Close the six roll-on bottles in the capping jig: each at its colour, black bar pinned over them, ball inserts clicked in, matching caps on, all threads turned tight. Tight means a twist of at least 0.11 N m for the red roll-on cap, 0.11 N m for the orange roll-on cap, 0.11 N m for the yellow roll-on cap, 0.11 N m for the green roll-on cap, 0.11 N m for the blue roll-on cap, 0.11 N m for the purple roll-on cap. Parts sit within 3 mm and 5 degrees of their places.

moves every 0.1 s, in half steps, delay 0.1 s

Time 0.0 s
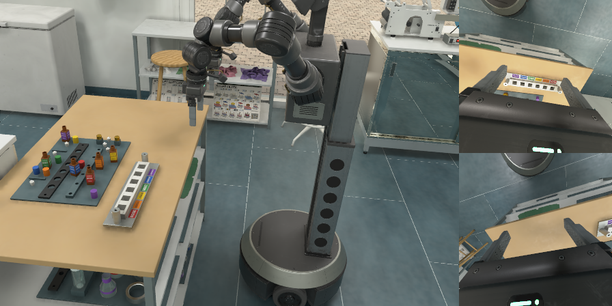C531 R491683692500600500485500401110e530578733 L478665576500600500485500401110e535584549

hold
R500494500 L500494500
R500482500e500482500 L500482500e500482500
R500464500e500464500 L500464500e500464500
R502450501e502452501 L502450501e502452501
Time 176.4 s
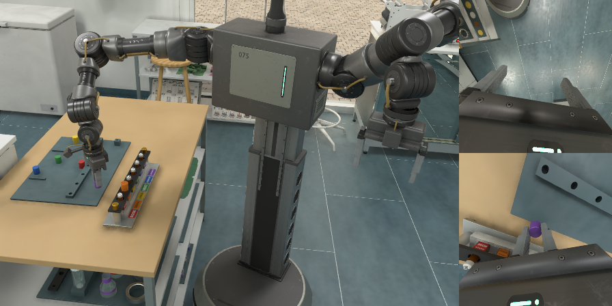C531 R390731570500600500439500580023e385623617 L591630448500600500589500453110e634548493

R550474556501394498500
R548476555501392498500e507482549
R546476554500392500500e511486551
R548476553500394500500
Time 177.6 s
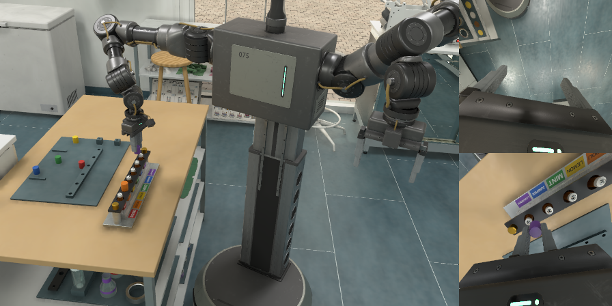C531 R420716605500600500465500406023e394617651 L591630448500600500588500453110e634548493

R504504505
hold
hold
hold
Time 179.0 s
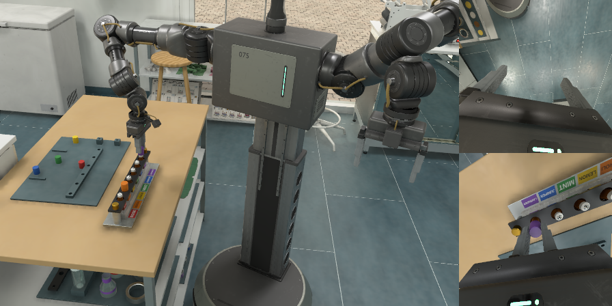C531 R422720607500600500473500404023e393618651 L591630448500600500589500453110e635548493

R500512500
R500504500
hold
hold
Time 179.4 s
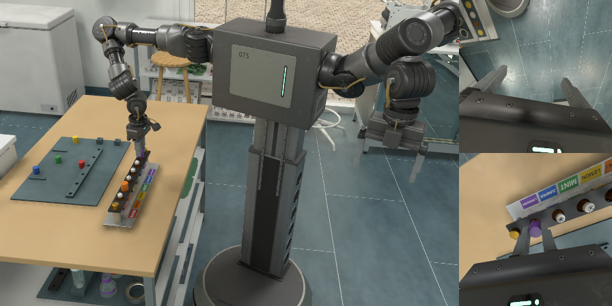C531 R422723606500600500473500404023e393618649 L591630448500600500589500453110e635548493

hold
R500502500500548500500
R500502500500596500500
R500502500500620500500
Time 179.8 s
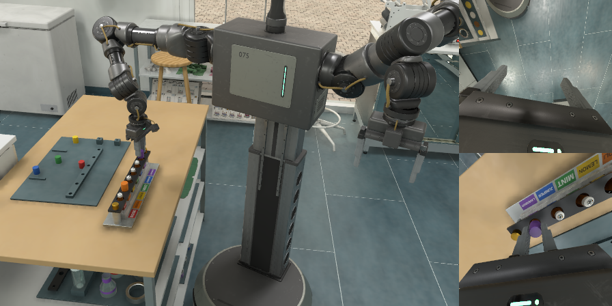C531 R422723607500600500454500411023e393618649 L591630448500600500589500453110e635548493

R500502500498624499500
R500502500498624499500
R500502500500626500500
R500502500500624500500
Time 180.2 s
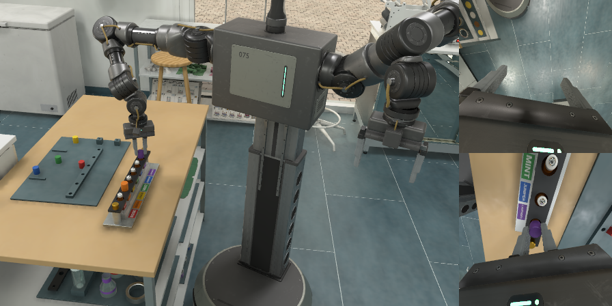C531 R422723607500600500403500476023e393618650 L591630448500600500589500453110e635548493

R500502500500624500500
R500502500500624500500
R498502499500626500500
R498502499500624500500
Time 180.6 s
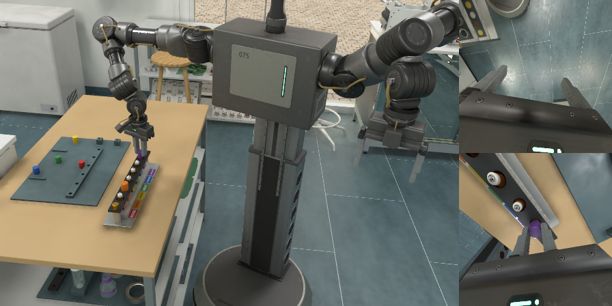C531 R422723607500600500419500559023e393618649 L591630448500600500589500453110e635548493

R498502499500624500500
R500502500502624501500
R500502500502626501500
R498502499500624500500
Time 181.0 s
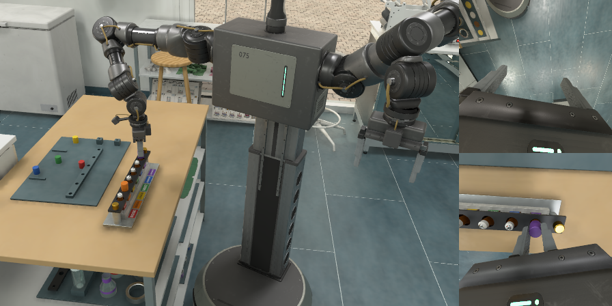C531 R422723606500600500492500600023e393618649 L591630448500600500589500453110e635548493

R499502502500624500500
R499502502500624500500
R500502500502624501500
R500502500502624501500
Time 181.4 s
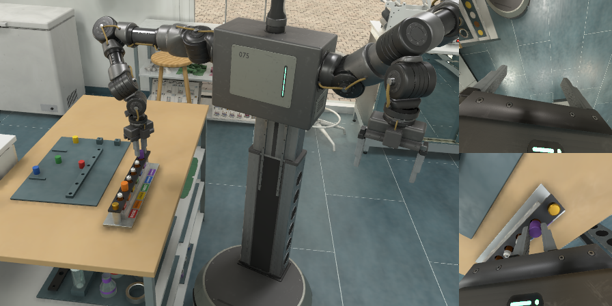C531 R422723606500600500571500570023e393618650 L591630448500600500589500453110e635548493

R499502502500624500500
R499502502500622500500
R499502502500622500500
R500502500500622500500
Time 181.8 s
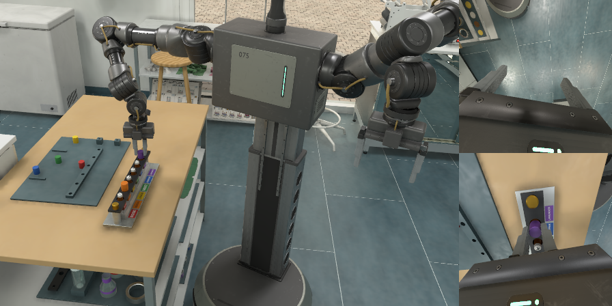C531 R422723606500600500600500491023e393618649 L591630448500600500589500453110e634548493

R500502500500624500500
R500502500501624498500
R500502500500616500500
R500502500500574500500
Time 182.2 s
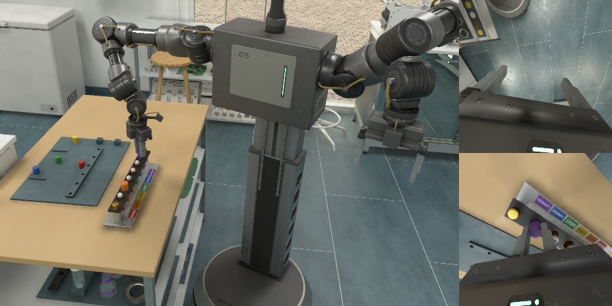C531 R422723606500600500558500419023e393619649 L591630448500600500589500453110e635548493

R502502501500530500500
hold
hold
R500500500500500500500
hold
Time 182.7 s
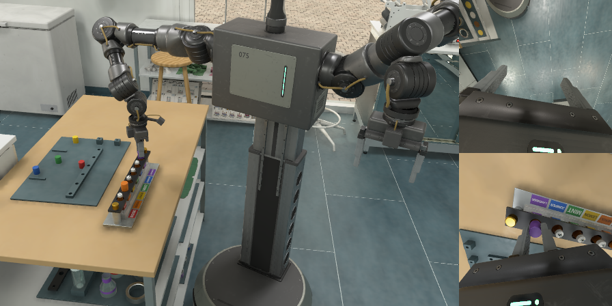C531 R422723606500600500538500408023e393619649 L591630448500600500589500453110e635548493

hold
hold
R500500500500500500510
R500500500500500500508
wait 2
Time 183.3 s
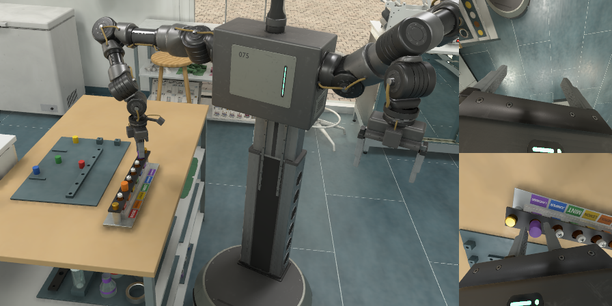C531 R422723606500600500538500407031e393619649 L591630448500600500589500453110e634548493

R500500500500496500500
R500500500500460500500
R500502500500414500500
R502502501500382500500
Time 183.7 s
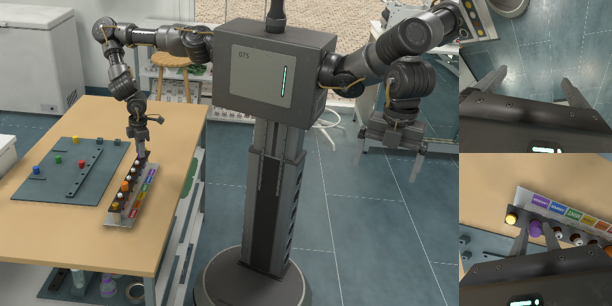C531 R422723606500600500554500416031e393619649 L591630448500600500589500453110e634548493

R502500501500374500500
R500500500500374500500
R500500500500376500500
R500500500500374500500
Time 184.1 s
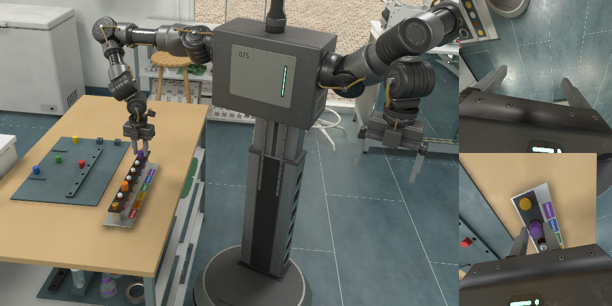C531 R422724607500600500599500487031e393619649 L591630448500600500589500453110e634548493

R500500500500374500500
R500500500500374500500
R500500500500376500500
R500500500502374501500
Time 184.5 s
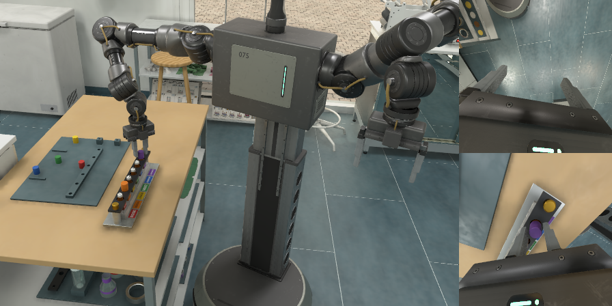C531 R422724606500600500573500569031e393619649 L591630448500600500589500453110e634548493

R500500500502374501500
R500500500500374500500
R500500500500374500500
R500500500500374500500
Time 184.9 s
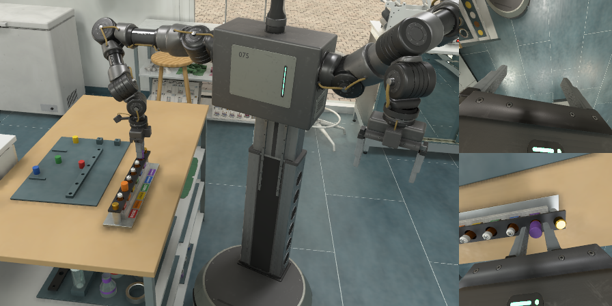C531 R422724606500600500493500600031e393619649 L591630448500600500589500453110e635548493

R500500500500378500483
R500500500500416500500
R500498500500462500500
hold
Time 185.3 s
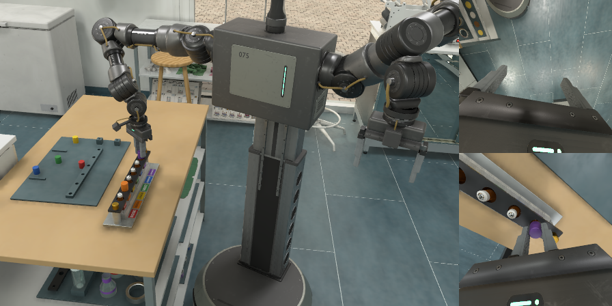C531 R422724606500600501430499572023e393619649 L591630448500600500589500453110e635548493

R500500500500502500500
R500500500500538500500
R500500500500584500500
R500500500500612500500
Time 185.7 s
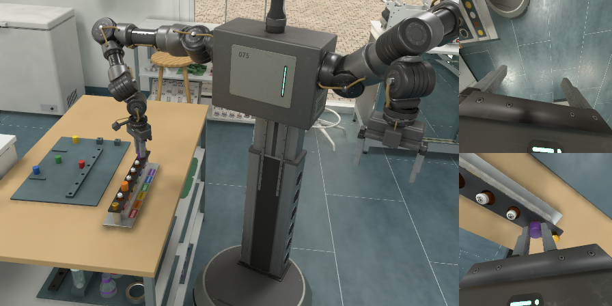C531 R422724606500600501442499581023e392619649 L591630448500600500589500453110e634548493

R500500500500620500500
R500500500500620500500
R500500500499622502500
R500500500499620502500
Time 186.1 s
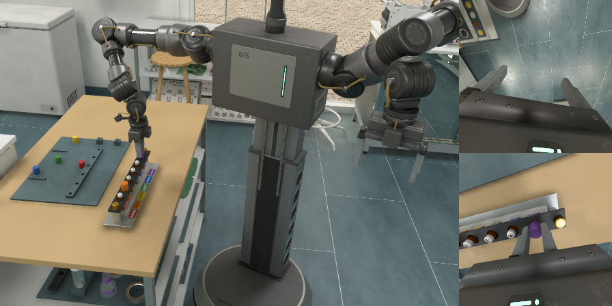C531 R422724607500600501522499597023e393619649 L591630448500600500589500453110e634548493

R500500500500620500500
R500500500500620500500
R500500500500620500500
R500500500500620500500
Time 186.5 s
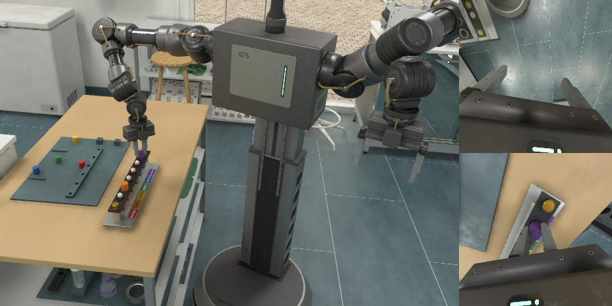C531 R422724607500600500588500548023e393619649 L591630448500600500589500453110e634548493

R500500500500620500500
R500500500499620502500
R500500500499620502500
R498500499500620500500
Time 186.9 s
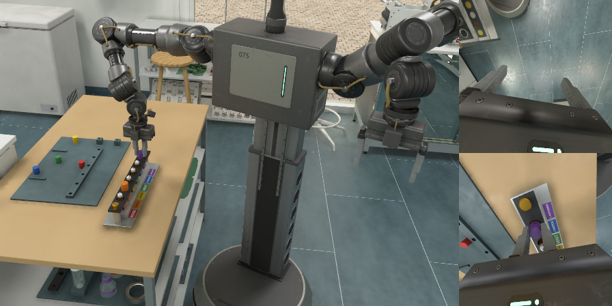C531 R422724607500600500594500466023e393619649 L591630448500600500589500453110e635548493

R498500499500618500500
R500500500500596500500
R500500500500566500510
R500500500500536500508
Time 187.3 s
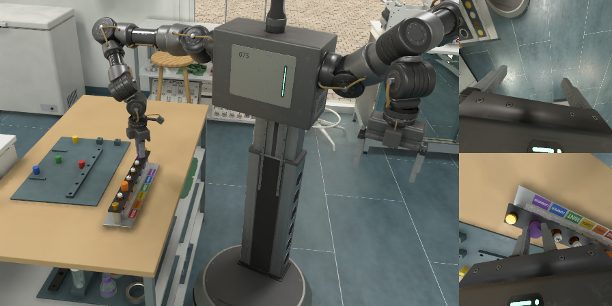C531 R422724606500600500547500412023e393619649 L591630448500600500589500453110e635548493

hold
hold
R500500500500496500500
R500500500500462500500
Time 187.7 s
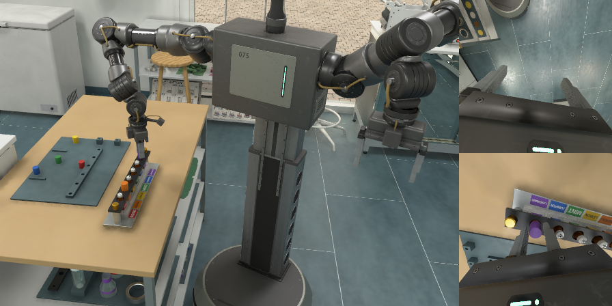C531 R422724606500600500538500407031e393619649 L591630448500600500589500453110e635548493

R500500500500416500500
R500500500500388500500
R500500500500382500500
R500500500500380500500
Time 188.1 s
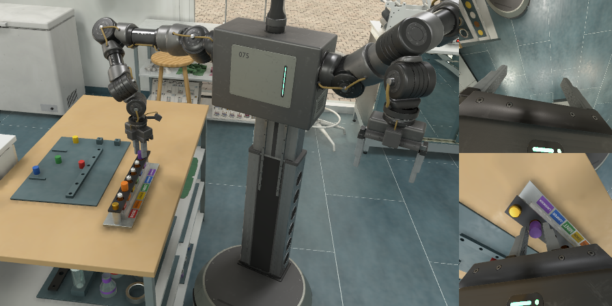C531 R422724606500600500583500443031e393619649 L591630448500600500589500453110e635548493

R500500500500380500500
R500500500500380500500
R500500500500380500500
R501500503500378500500
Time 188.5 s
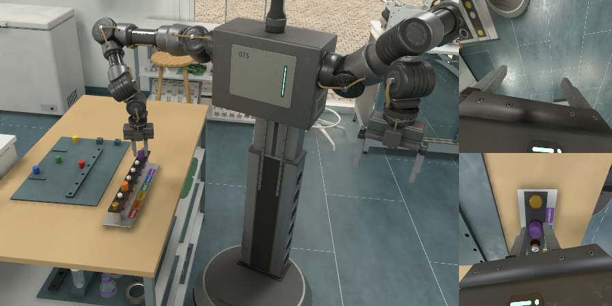C531 R422724606501600500597499524031e393619649 L591630448500600500589500453110e635548493

R501500503500380500500
R500500500499380502500
R500500500500382500500
R500498500500380500500
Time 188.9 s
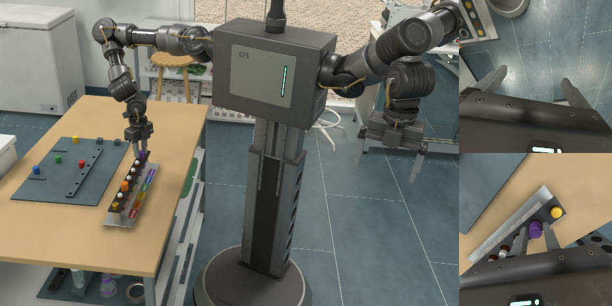C531 R422724606500600500546500589031e393619649 L591630448500600500589500453110e635548493

R500498500500380500500
R500500500500380500500
R500500500500380500500
R500500500500380500500
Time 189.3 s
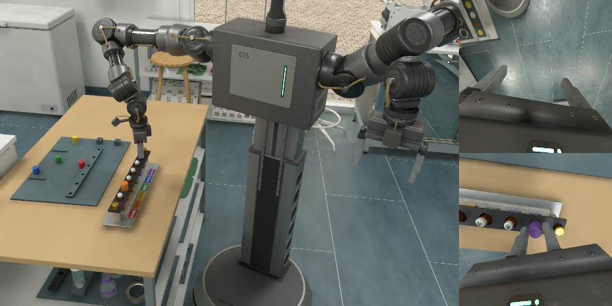C531 R422724607500600501464499593031e393619649 L591630448500600500589500453110e635548493

R500500500500382500483
R500500500500418500500
R500500500500464500500
hold
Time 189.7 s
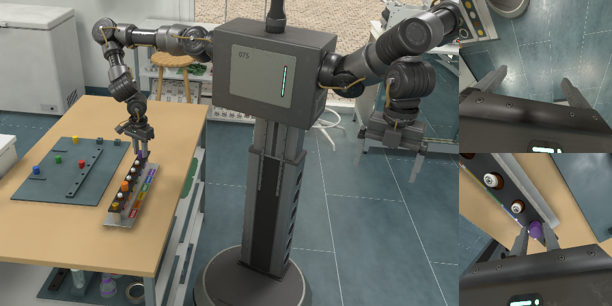C531 R422724606500600500414500550024e393620649 L591630448500600500589500453110e635548493

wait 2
R500500500500502500500
R500500500500538500500
R500500500500586500500
R500500500500616500500
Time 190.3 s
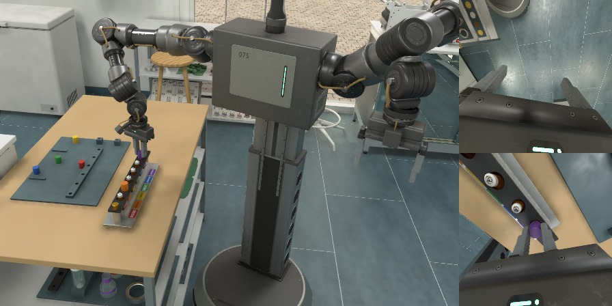C531 R422724606500600501418500557023e393620649 L591630448500600500589500453110e635548493

R500500500500626500500
R500502500500626500500
R500502500500624500500
R500502500500624500500
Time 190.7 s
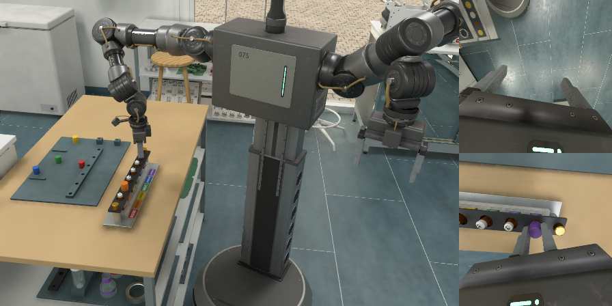C531 R422724607500600500489500599023e393620649 L591630448500600500589500453110e634548493

R500502500500626500500
R500502500500624500500
R500502500500624500500
R500502500500624500500
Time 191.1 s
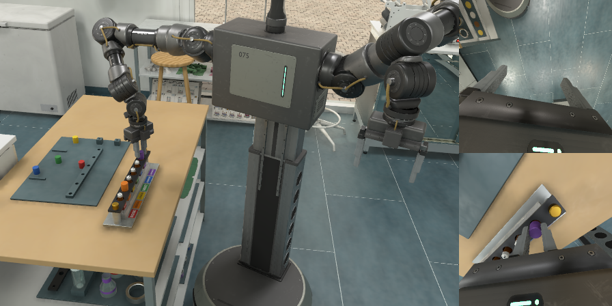C531 R422724607500600500569500572023e393619649 L591630448500600500589500453110e635548493

R500502500500624500500
R500502500500626500500
R500502500500624500500
R500500500500612500500
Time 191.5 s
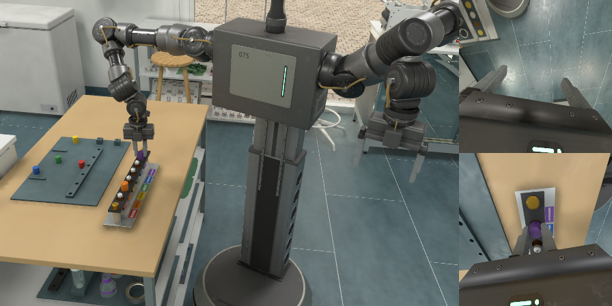C531 R422725606500600500600500493023e393619649 L591630448500600500589500453110e635548493

R500500500500596500500
R500500500500574500500
R500500500500556500500
R500500500500534500500
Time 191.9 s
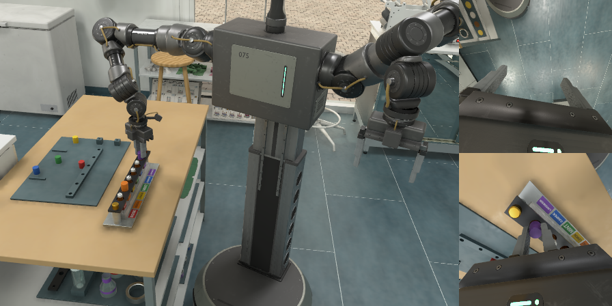C531 R422725606500600500573500432023e393619649 L591630448500600500589500453110e635548493

hold
hold
R500500500500502500510
hold
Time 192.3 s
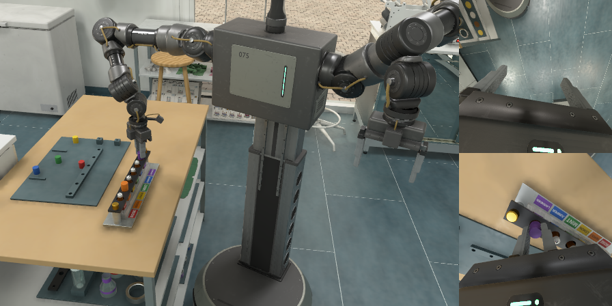C531 R422725607500600500562500422023e393619649 L591630448500600500589500453110e635548493

hold
hold
hold
R500484500
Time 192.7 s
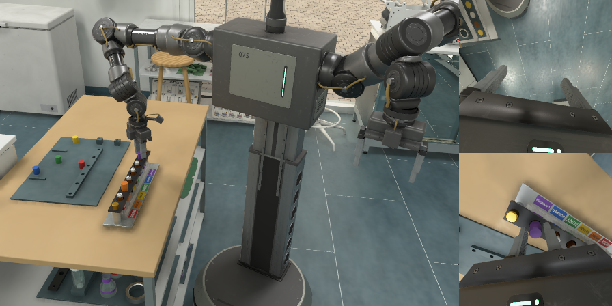C531 R422725606500600500562500421033e393619649 L591630448500600500589500453110e634548493

R497466501500498500500
R482462510500488500500
R463474526500476500504
R434492546500456500500
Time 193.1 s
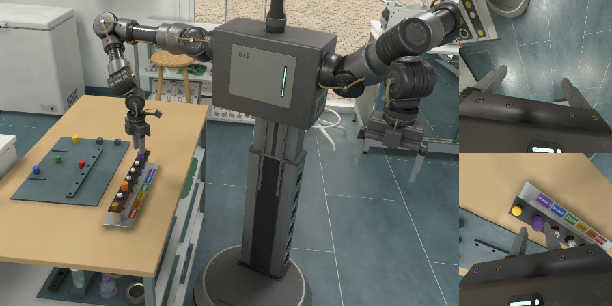C531 R420719608500600500566500425033e393615651 L591630448500600500589500453110e634548493

R411508561500438500500
R394518569500420500500
R391520571500410500500
R390520573500402500500
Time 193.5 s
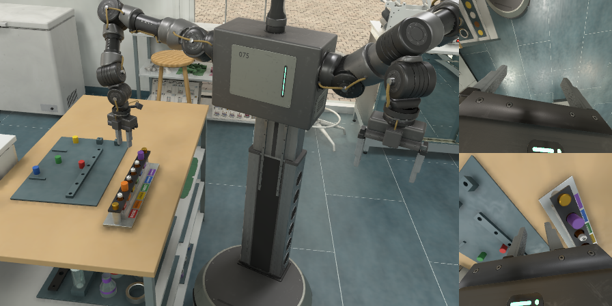C531 R402721620500600500592499462037e397602657 L591630448500600500589500453110e635548493

R391518571499398502500
R392520572499394502500
R390520573501392503500
R391520571502394501500
